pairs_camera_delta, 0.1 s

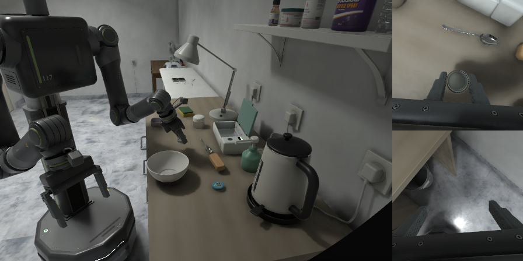R -285 196 579, 26 93 26, -54 36 -76, 110. L -61 35 972, 36 71 61, 50 40 -77, 37. Camera 528, 2 -89 -45

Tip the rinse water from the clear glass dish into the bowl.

R: position x=+0 y=+0 z=+0 rotation rx=+0.1 ry=+0.0 rz=+0.0 | L: position x=+25 y=+5 z=-47 rotation rx=-0.2 ry=-5.1 rz=-2.8 grip=-7
